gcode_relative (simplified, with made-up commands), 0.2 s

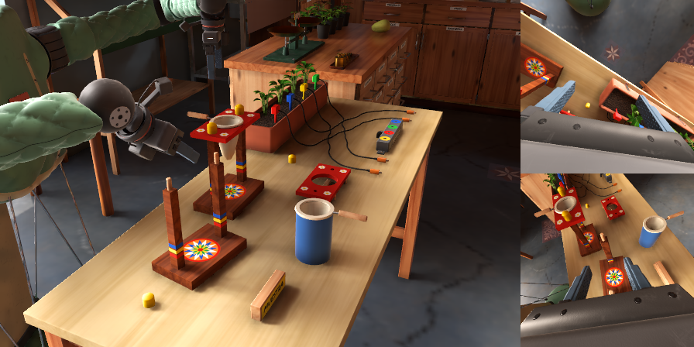R 619 -290 285, 37 64 -68, 87 -50 0, 58. L 580 322 281, 0 0 -100, 0 100 0, 110. Base. Camera 871 -1168 697, -9 88 -46, 99 10 -1

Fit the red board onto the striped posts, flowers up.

T1 G91 G1 X31.4 Y41.2 Z13.2 A-1.5 B0.9 C0.8 S58.4
T2 G91 G1 X-0.6 Y0.3 Z0.2
